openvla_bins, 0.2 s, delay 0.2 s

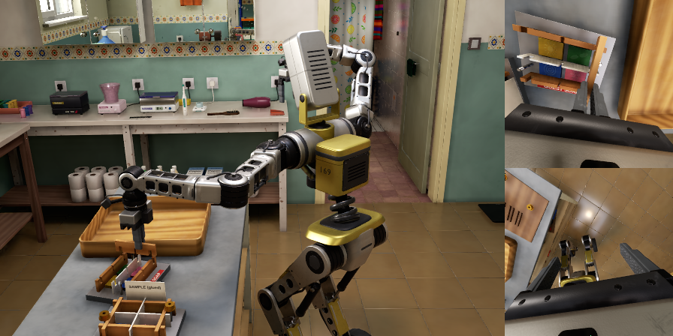R 164 -290 2091, 3 94 35, 75 -25 61, 110. L -332 224 1506, 3 93 35, 28 -35 90, 8. Base. Camera 831, -3 -94 -35

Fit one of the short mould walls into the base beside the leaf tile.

128 128 128 128 128 128 255 128 130 129 128 128 128 14 128 128 128
